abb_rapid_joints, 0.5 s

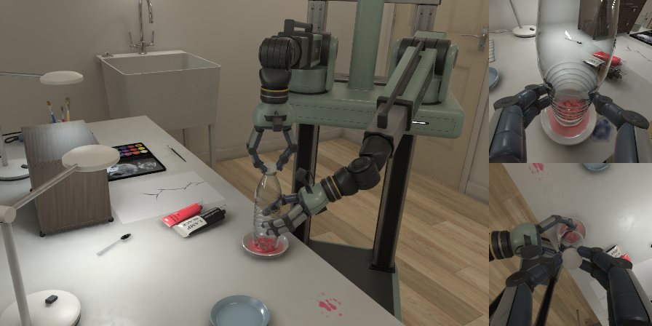R joints 0 97 107 0 -97 69, 574 -173 221, 0 0 -100, 36 -93 0, 20, tips 0 -19 145, 12 18 146, -12 19 146. L joints -17 67 102 69 -51 -6, 572 -171 80, 25 -83 -50, -96 -28 0, 55, tips 0 37 145, 12 -35 146, -12 -35 146. Torso joints 632. Camera 1498 0 623, -89 -23 -39, -26 97 2
T_ROB_R: MoveAbsJ [0.3,97.0,106.6,0.1,-96.8,68.6], vmax, fine, tool0;
T_ROB_R: g_MoveTo 20.5;
T_ROB_R: Set_thumb [0.0,-19.2,144.8];
T_ROB_R: Set_index [11.5,17.6,145.9];
T_ROB_R: Set_middle [-11.5,19.2,146.2];
T_ROB_L: MoveAbsJ [-16.6,67.5,102.0,69.0,-51.0,-6.2], vmax, fine, tool0;
T_ROB_L: g_MoveTo 54.7;
T_ROB_L: Set_thumb [0.0,36.8,145.3];
T_ROB_L: Set_index [11.5,-34.8,146.2];
T_ROB_L: Set_middle [-11.5,-35.2,146.3];
Set_torso [632.1];

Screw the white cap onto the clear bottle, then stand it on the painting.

T_ROB_R: MoveAbsJ [0.3,96.9,108.4,0.0,-96.8,121.4], vmax, fine, tool0;
T_ROB_R: g_MoveTo 5.8;
T_ROB_R: Set_thumb [0.0,7.5,131.8];
T_ROB_R: Set_index [11.5,-1.9,138.3];
T_ROB_R: Set_middle [-11.5,-2.5,138.0];
T_ROB_L: MoveAbsJ [-16.6,67.5,102.0,69.0,-51.0,-6.1], vmax, fine, tool0;
T_ROB_L: g_MoveTo 40.1;
T_ROB_L: Set_thumb [0.0,16.6,141.1];
T_ROB_L: Set_index [11.5,-18.9,143.2];
T_ROB_L: Set_middle [-11.5,-19.2,143.3];
